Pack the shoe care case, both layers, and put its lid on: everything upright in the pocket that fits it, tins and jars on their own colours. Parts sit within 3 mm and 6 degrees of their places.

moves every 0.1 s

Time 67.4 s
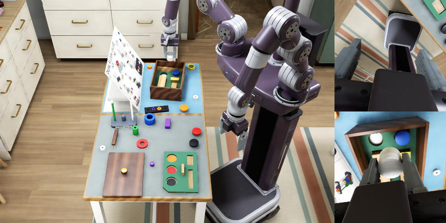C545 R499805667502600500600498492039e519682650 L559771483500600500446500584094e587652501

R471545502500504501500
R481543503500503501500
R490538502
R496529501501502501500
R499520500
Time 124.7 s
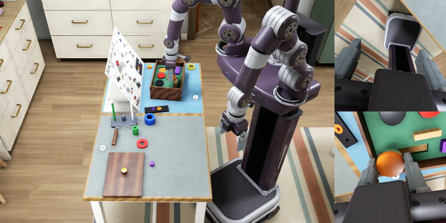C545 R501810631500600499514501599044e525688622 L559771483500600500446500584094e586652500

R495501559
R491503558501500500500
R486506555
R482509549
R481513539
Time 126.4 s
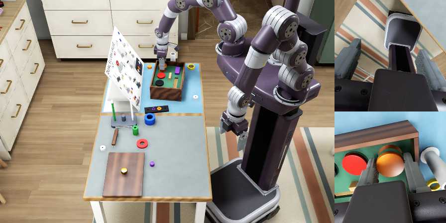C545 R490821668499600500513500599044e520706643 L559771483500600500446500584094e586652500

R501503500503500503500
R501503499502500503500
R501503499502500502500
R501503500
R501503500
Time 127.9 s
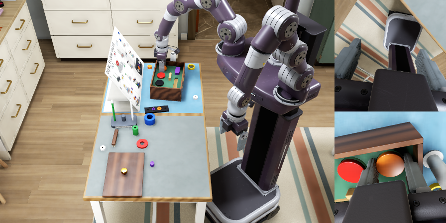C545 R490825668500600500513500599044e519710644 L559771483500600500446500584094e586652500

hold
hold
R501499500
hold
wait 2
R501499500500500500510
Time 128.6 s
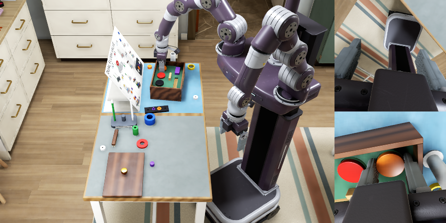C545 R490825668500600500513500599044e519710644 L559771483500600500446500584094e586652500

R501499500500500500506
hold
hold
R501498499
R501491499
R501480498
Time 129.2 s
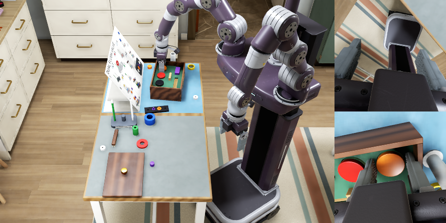C545 R490824668501600500513500599050e519709644 L559771483500600500446500584094e586652500

R501468492
R502460482
R506461469
R511468458
R516479456
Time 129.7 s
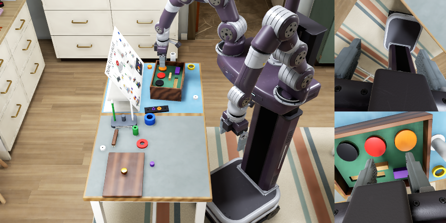C545 R491807656500600501513499599050e523692635 L559771483500600500446500584094e586652500

R517487460
R514493469
R510497477
R507499485
R505499491
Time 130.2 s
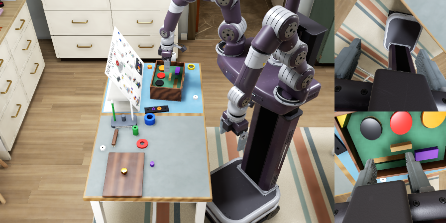C545 R497804641500600500513500599050e525685626 L559771483500600500446500584094e586652500

hold
hold
hold
B501500503
B505500513
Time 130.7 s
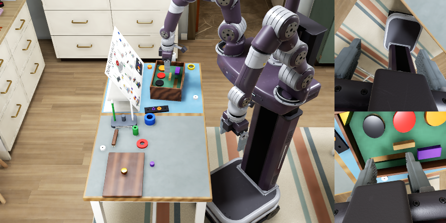C545 R497804640500600500513500599050e525685626 L560771483500600500446500584094e586652500

B512499529
B519499546
B525498559
B528499567
B529499570
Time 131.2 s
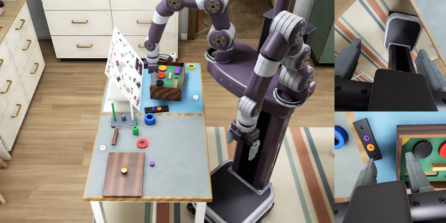C545 R476804611501600500494500600050e509685606 L567771469500600500431500572094e590652492

B527499566
B524499557
B518499544
B511499528
hold
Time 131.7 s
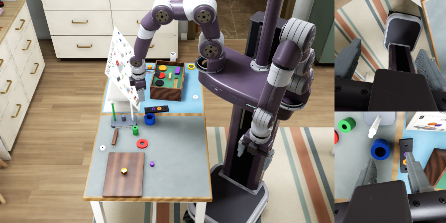C545 R463804584501600500477500597050e495685581 L576771458500600500420500560094e596651485

R502499502
hold
hold
hold
R501500491500505500485
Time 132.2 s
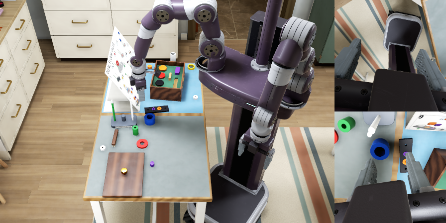C545 R464804584500600500478500598050e495685581 L577771459500600500420500560094e595652485

R501502484500512500500
R500503477500520501500
R497504471500525501500 L502499501
R492505469500529500500
R487506471500531500500
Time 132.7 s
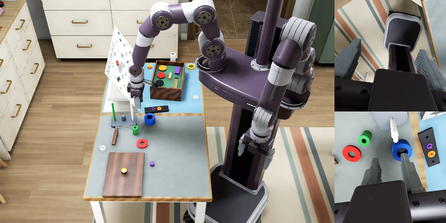C545 R461806571500600501520499598035e493687573 L577771459500600500420500560094e595652485

R483507474499532500500
R480508476499532500500
R477508479499532501500
R475508481500532501500
R474509482500532501500
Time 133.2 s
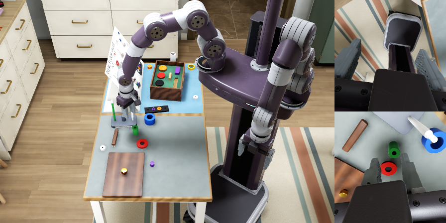C545 R449811559500600501570499571035e486694565 L577771459500600500420500560094e596652485

R473511482500532500500
R473513483499532501500
R474515483499531501500
R476517483500531501500
R479519484500530501500
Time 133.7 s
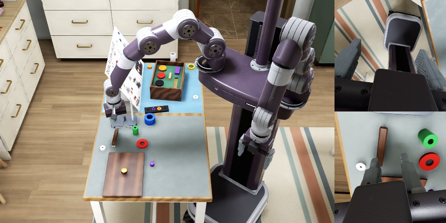C545 R435819550501600501597499523035e479707560 L576771459500600500420500560094e596652485

R485522486500527501500
R490522489500522501500
R495519494499515501500
R499515498499509501500
R501510500
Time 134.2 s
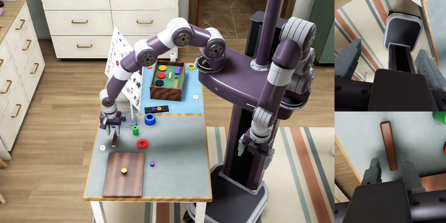C545 R431829546501600500600499493035e476720557 L576771459500600500420500560094e596652485

R502506501
hold
hold
hold
R502507501
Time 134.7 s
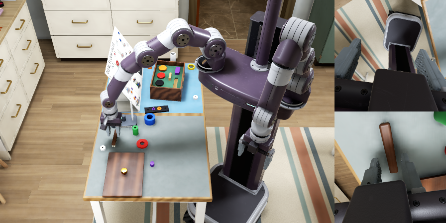C545 R431830546500600500600500493035e476721557 L576771459500600500420500560094e596652485

R502516502
R502518502
R501515501
R501510501
R501505501500501501500
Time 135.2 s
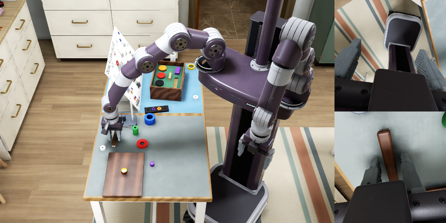C545 R431838546500600500600500493035e475729557 L576771459500600500420500560094e596652485

R501501500
hold
hold
R501499500500500500474
hold
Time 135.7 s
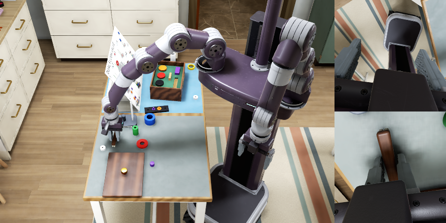C545 R431839546500600500600500492017e475729557 L576771459500600500420500560094e596652485

hold
hold
R502497501
R502488501
R502477500500500500504
R506462501
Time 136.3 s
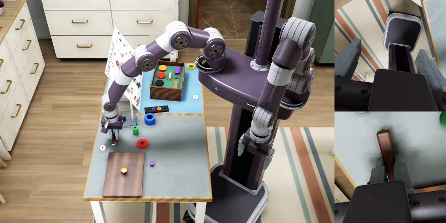C545 R431835546500600500600500492017e476725558 L576771459500600500420500560094e596652485

R512452503
R521448506
R531452509e521449506 Le499500500
R539458514500501499500e526453509 Le499500500
R544466519
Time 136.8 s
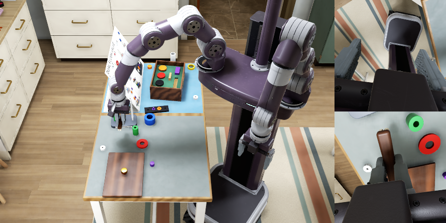C545 R443811550499600499600501492017e484698560 L577771459500600500420500560094e595652485

R547475526
R549483531501501499500
R547490537
R544495541
R540497545
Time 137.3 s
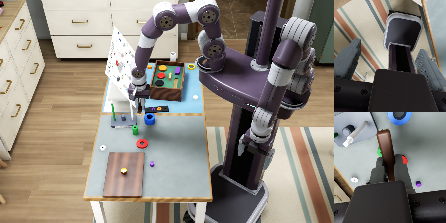C545 R466804567499600499600501490017e497684570 L577771459500600500420500560094e595652485

R537499547501501499500
R534499549
R532500551501501499500
R529499552
R529500553501501499500
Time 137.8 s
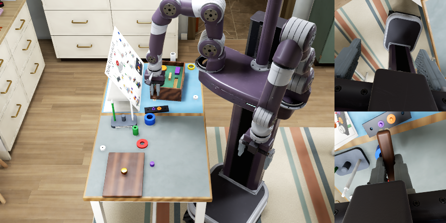C545 R483804592499600499599501489017e504680587 L577771459500600500420500560094e595652485

R528500553e518501534
R528500552501501500500
R529500552
R530502552501501499500
R531509549
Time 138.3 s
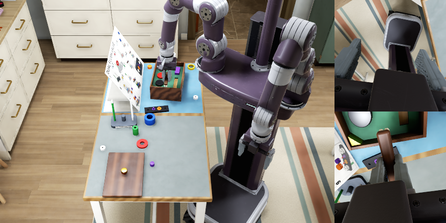C545 R497804619499600499599501488017e513681604 L577771459500600500420500560094e596652485

R530516545501501499500
R524524535
R518529523
R510528511
R504522504
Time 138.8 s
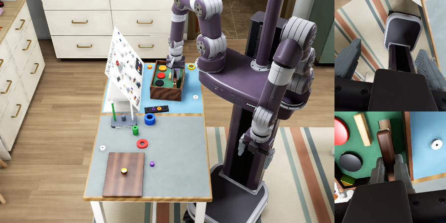C545 R508816635500600499599500487017e518692618 L577771459500600500420500560094e596652485

R502513500
R501507500
hold
hold
hold
